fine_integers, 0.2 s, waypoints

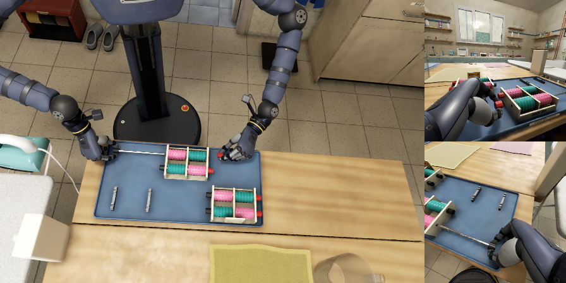R 407 -195 33, -13 55 -82, 89 -30 -35, 4, tips 16 33 124, 16 59 126, 7 45 62, -10 42 56, -22 42 51. L 527 149 46, 2 -76 -65, -87 30 -38, 5, tips 15 -33 124, 16 -60 125, 7 -45 63, -10 -43 56, -22 -42 51. Camera 856 -84 937, -39 22 -89, 31 95 10
40749,-19468,3340,-21495,-13921,-2659,427,1560,3276,12409,1556,5931,12566,662,4474,6239,-1003,4215,5613,-2193,4190,5084,52657,14941,4557,12913,-21736,10158,472,1463,-3277,12394,1561,-5993,12506,678,-4506,6296,-1001,-4321,5556,-2190,-4158,5051

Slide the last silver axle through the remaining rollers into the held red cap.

41100,-18586,3314,-21523,-13942,-2638,0,1722,4888,11866,1907,4230,11875,659,4473,6225,-1052,4166,5679,-2157,4192,5075,52667,14954,4550,12912,-21732,10160,0,1570,-4564,12003,1759,-4750,12091,674,-4519,6306,-1033,-4264,5565,-2151,-4158,5045
